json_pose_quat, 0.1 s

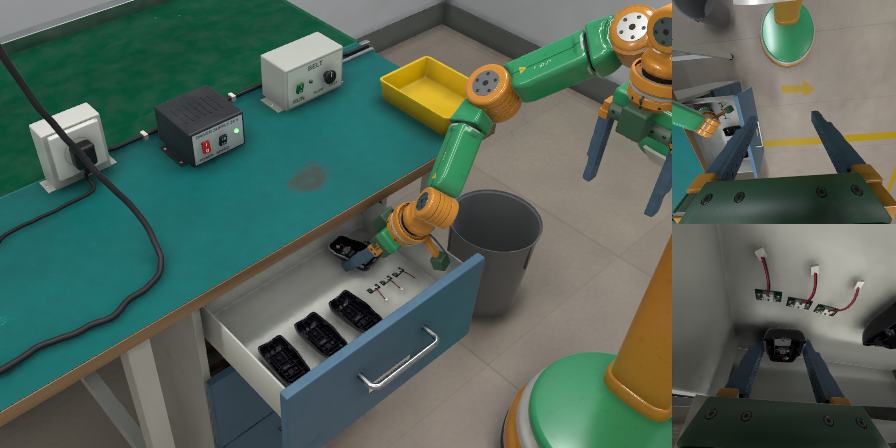R 374 -416 15, 13 -58 -81, 98 20 2, 52. L 274 -51 353, 0 0 -100, 0 100 0, 80. Camera 1041 243 961, -50 -54 -68, -75 66 2
{"right": {"position": [0.374, -0.416, 0.015], "rotation": [0.246, 0.603, 0.735, -0.190], "gripper": 0.052}, "left": {"position": [0.274, -0.051, 0.353], "rotation": [0.000, 0.000, -1.000, 0.000], "gripper": 0.080}}

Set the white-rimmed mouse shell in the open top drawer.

{"right": {"position": [0.373, -0.417, 0.012], "rotation": [0.242, 0.604, 0.735, -0.188], "gripper": 0.048}, "left": {"position": [0.274, -0.052, 0.352]}}
